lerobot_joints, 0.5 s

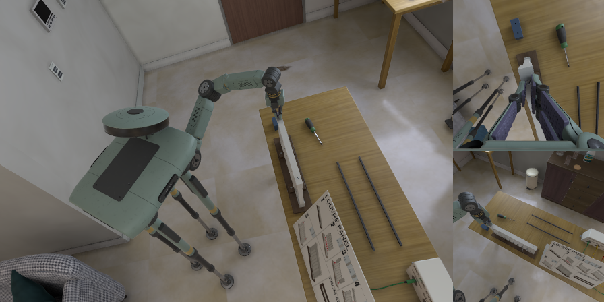R joints -5 114 73 86 66 107 -110, 597 -343 1068, 1 0 -100, 37 -93 1, 8. Torso joints 618. Base. Camera -238 -848 2170, 40 47 -79, 47 -84 -26
{"j1.pos": -5.2, "j2.pos": 114.3, "j3.pos": 73.0, "j4.pos": 86.0, "j5.pos": 66.4, "j6.pos": 107.0, "j7.pos": -109.8, "grip.pos": 6, "t1.pos": 618.1, "forward.pos": 0.0, "left.pos": 0.0, "turn_left.pos": 0.0}

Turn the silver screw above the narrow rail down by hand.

{"j1.pos": -5.1, "j2.pos": 110.7, "j3.pos": 69.2, "j4.pos": 86.5, "j5.pos": 69.4, "j6.pos": 110.5, "j7.pos": -43.9, "grip.pos": 0, "t1.pos": 616.8, "forward.pos": 0.0, "left.pos": -0.1, "turn_left.pos": 0.0}
